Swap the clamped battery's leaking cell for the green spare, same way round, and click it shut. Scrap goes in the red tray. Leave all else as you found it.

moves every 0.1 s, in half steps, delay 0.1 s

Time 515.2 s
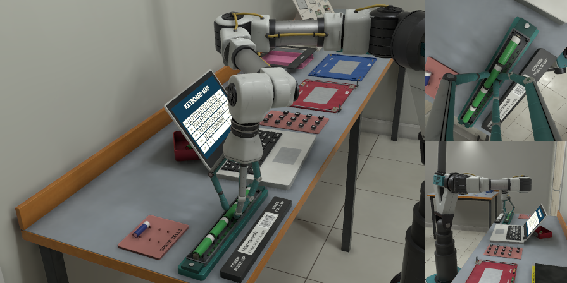C527 R503667497489599505589512455017t500476697i508505700m491505700e510588585

R516436485499500498500t500495501i505502500m495503500
R527448467498500494500t500488502i513508500m487508500
R547468444496502488500t500482502i520512499m481511499
R559486426493502485500t500480501i521512499m481512499
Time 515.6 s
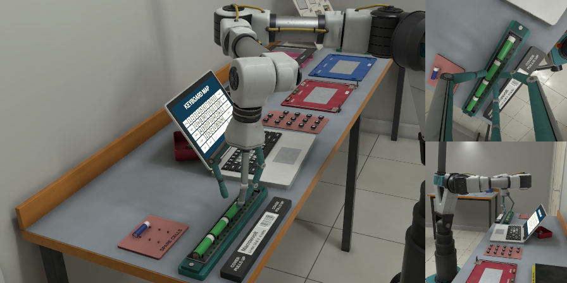C527 R506658493491600504589510455046t500462699i522512700m477512700e509583582

R565506421493502485500t500483501i517510500m484510500
R558520429493502488500t500492501i509506500m491506500
R542528450495502491500t500499500
R527528470t500503500
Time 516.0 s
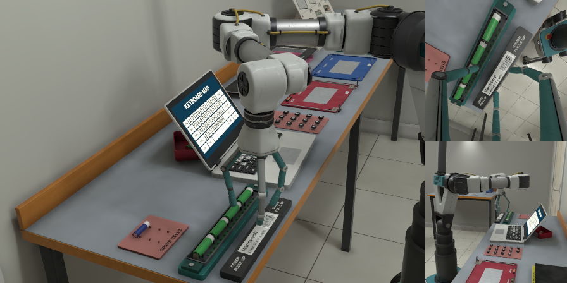C527 R516661482498600501589502453081t500447700i538522700m462522700e508586573

R514520486t500503500
Rt500504500
R504504499t500504500
Rt500504500
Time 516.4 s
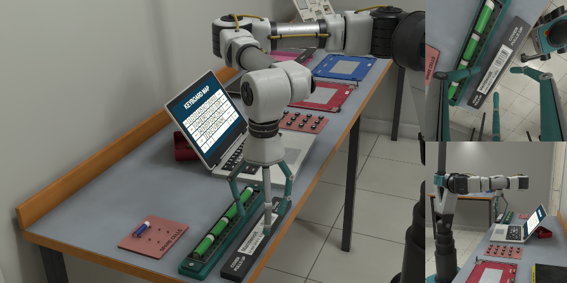C527 R517663480499600500588501453078t500452700i538522700m462522700e508588571

Rt500504500
hold
R502498499
hold
hold
R502498499
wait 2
R502510499e500500503
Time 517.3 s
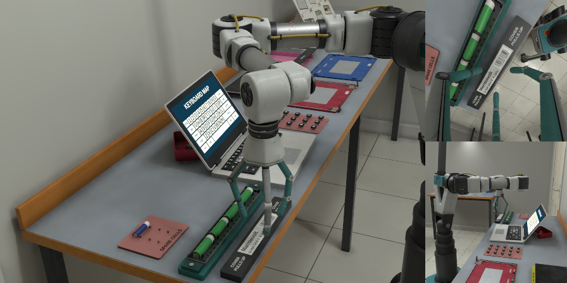C527 R517663480499600500588500453076t500456700i538522700m462522700e508588571

R503522497
R504540499
R504550499499498498500
R504550499
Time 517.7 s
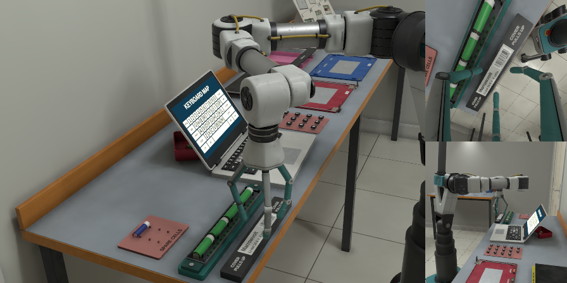C527 R517667480499600500588500453076t500456700i538522700m462522700e508590571

R503540500
R502524499500500500500
hold
hold
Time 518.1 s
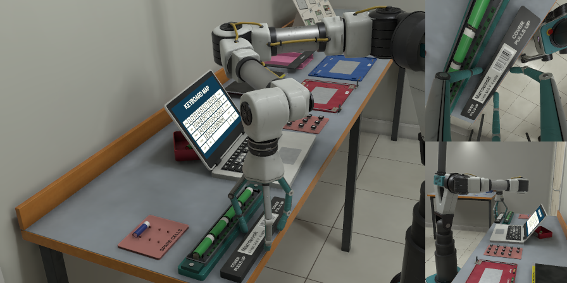C527 R517674480500600500589499454076t500456700i538522700m462522700e508593571

hold
hold
Rt500506500i495497500m505497500
Rt500511500i490494500m510494500
Rt500512500i490494500m510494500
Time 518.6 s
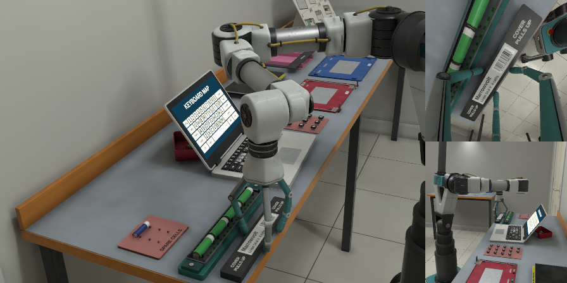C527 R517674480500600500589500454064t500462700i533519700m466519700e508593571

Rt500501500i499499500m501499500
Rt500513497i486490496m514490496
Rt500527492i470480489m531480489
Rt500538488i460474483m540474483
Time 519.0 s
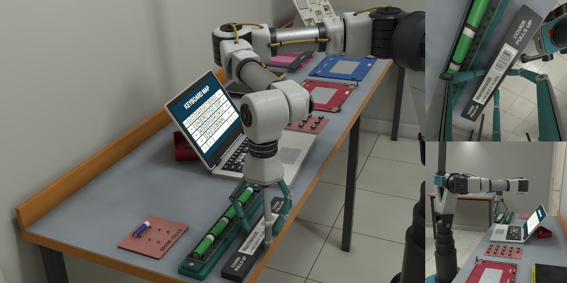C527 R517674480500600500589500454046t500464699i520517697m480517697e508593571

Rt500539487i473474487m527474487
Rt500537488i483477491m516477491
Rt500535490i487479492m513479492
Rt500533491i488480493m512480493
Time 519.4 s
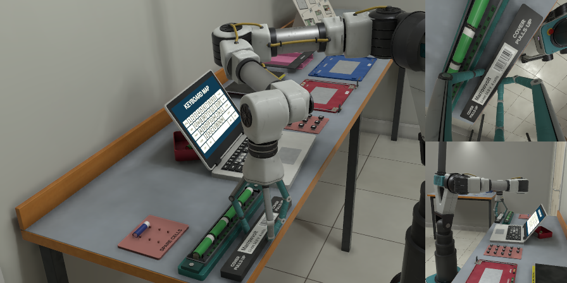C527 R517674480500600500589500454034t500464699i505516693m495516693e508593571

Rt500532491i489480493m511481493
Ri490481494m510481494
Rt500531491i491481494m509481494
Rm508482494
hold
hold
Ri490481493m510481493
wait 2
R504492499t500532491i489480493m511480493
R504480499
